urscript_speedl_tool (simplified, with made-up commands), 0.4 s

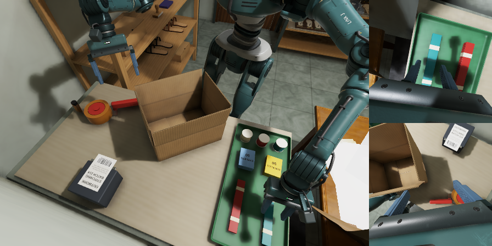R -225 407 492, 14 91 -38, -93 0 -36, 110. L 266 618 108, -11 94 -32, -94 0 34, 48. Base. Camera 682, -1 81 59, 100 1 0

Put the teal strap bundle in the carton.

right: speedl(in_tool([0.000, 0.000, 0.000, 0.00, 0.00, 0.00]), a=5)
right: rq_move(1)
left: speedl(in_tool([-0.018, 0.000, 0.052, 0.02, 0.01, -0.01]), a=5)
left: rq_move(161)
set_base([0.000, 0.000, 0.000])
